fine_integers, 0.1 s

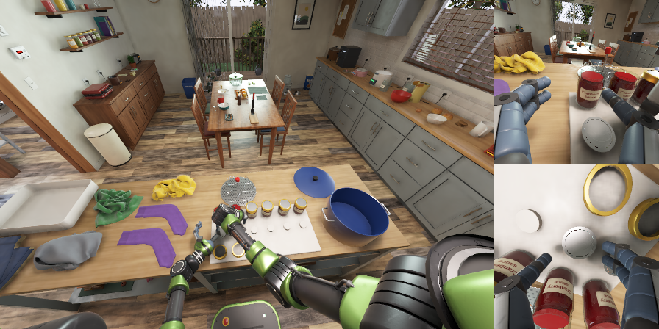R 510 -3 933, -1 1 -100, -51 86 1, 76, tips 0 -47 145, 12 46 147, -12 46 147. L 516 148 979, 98 -12 -14, -13 -99 0, 76, tips 0 47 145, 12 -46 146, -12 -46 146. Base. Camera 113 -15 1834, 70 -8 -71, -11 -99 0
50968,-309,93347,8380,-30237,-107,7565,0,-4706,14518,1152,4558,14706,-1151,4582,14690,51650,14757,97907,23051,-1504,20089,7632,0,4717,14536,1152,-4613,14639,-1152,-4637,14622,0,0,0

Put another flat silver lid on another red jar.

51002,164,93361,8382,-30230,-59,7598,0,-4680,14516,1151,4620,14713,-1152,4581,14698,51682,15232,97822,23034,-1473,20080,7670,0,4744,14536,1152,-4622,14631,-1151,-4646,14614,15,119,5
